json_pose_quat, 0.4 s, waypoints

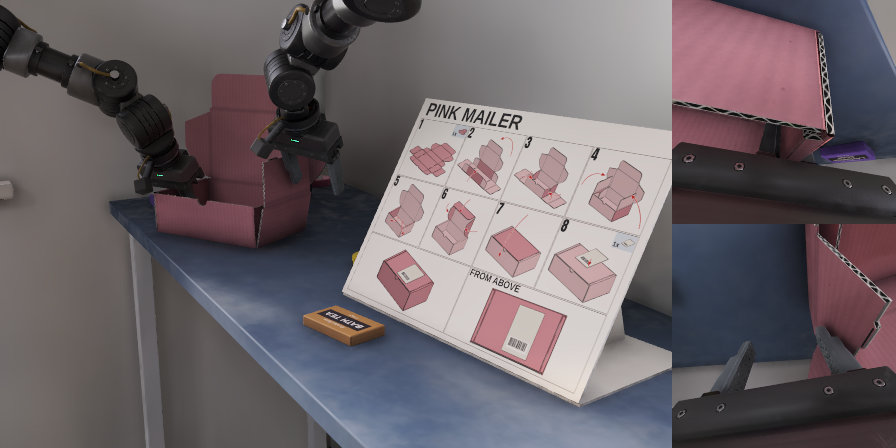R 585 -179 109, 50 11 -86, -1 99 12, 74. L 587 110 22, 49 0 -87, 0 100 0, 9. Base. Camera -574 -956 406, 81 52 -26, 54 -84 -1
{"right": {"position": [0.585, -0.179, 0.109], "rotation": [0.257, 0.013, 0.964, 0.061], "gripper": 0.074}, "left": {"position": [0.587, 0.110, 0.022], "rotation": [0.255, -0.002, 0.967, -0.001], "gripper": 0.009}, "base": [0.000, 0.000, 0.000]}

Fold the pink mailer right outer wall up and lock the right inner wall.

{"right": {"position": [0.586, -0.130, 0.110], "rotation": [0.259, -0.001, 0.966, 0.010]}, "left": {"position": [0.587, 0.111, 0.016], "rotation": [0.259, -0.003, 0.966, 0.000], "gripper": 0.004}, "base": [0.000, 0.000, -0.001]}
